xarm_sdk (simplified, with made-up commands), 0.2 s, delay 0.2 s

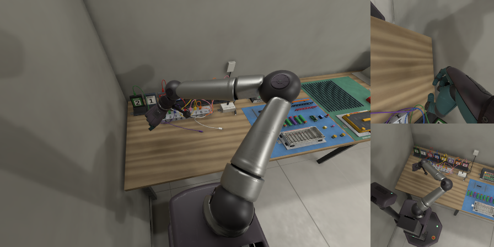R 501 189 163, 48 10 -87, -59 77 -24, 12, tips 17 28 106, 17 66 108, 7 44 74, -10 40 66, -21 39 59. Base. Camera 16 139 760, 60 -12 -79, -19 -98 0
arm.set_servo_cartesian([500.9, 188.6, 162.9, -164.5, 25.6, -135.8])
arm.set_gripper_position(105)
arm.move_thumb(17.1, 28.1, 105.8)
arm.move_index(17.3, 66.3, 107.6)
arm.move_middle(6.6, 43.6, 73.8)
arm.move_ring(-9.6, 39.9, 65.6)
arm.move_little(-21.4, 38.7, 59.5)
base.move(0.0, 0.0, 0.0)

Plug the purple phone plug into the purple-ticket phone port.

arm.set_servo_cartesian([473.3, 94.9, 128.9, -168.7, 8.1, -126.7])
arm.set_gripper_position(106)
arm.move_thumb(16.8, 27.5, 105.9)
arm.move_index(17.1, 66.9, 107.6)
arm.move_middle(6.6, 43.7, 74.0)
arm.move_ring(-9.7, 40.2, 65.5)
arm.move_little(-21.2, 38.6, 59.5)
